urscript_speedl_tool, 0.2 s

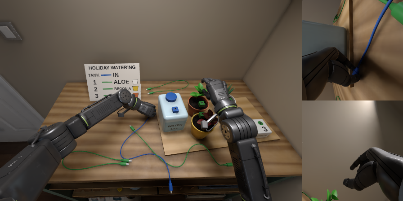R 203 357 400, -5 53 85, -21 -84 51, 15, tips 12 20 105, 13 58 105, 5 37 62, -8 34 56, -18 33 50. L 0 596 449, 31 82 49, -85 0 53, 2, tips 13 -30 104, 13 -52 106, 5 -36 62, -8 -34 55, -18 -33 50. Base. Head -1 48. Camera 608, 0 74 67, 100 0 0

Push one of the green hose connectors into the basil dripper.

speedl(in_tool([0.000, 0.000, 0.000, 0.00, 0.00, 0.00]), a=5) # right
rq_move(209) # right
set_thumb([0.000, 0.000, 0.000]) # right
set_index([0.000, 0.000, 0.000]) # right
set_middle([0.000, 0.000, 0.000]) # right
set_ring([0.000, 0.000, 0.000]) # right
set_little([0.000, 0.000, 0.000]) # right
speedl(in_tool([-0.002, 0.000, -0.004, 0.00, 0.00, 0.00]), a=5) # left
rq_move(255) # left
set_thumb([-0.003, -0.005, 0.003]) # left
set_index([-0.001, 0.003, 0.006]) # left
set_middle([0.000, 0.000, -0.005]) # left
set_ring([0.000, 0.000, -0.005]) # left
set_little([0.002, 0.000, -0.005]) # left
set_base([0.000, 0.000, 0.00])
set_head([0.00, 0.00])
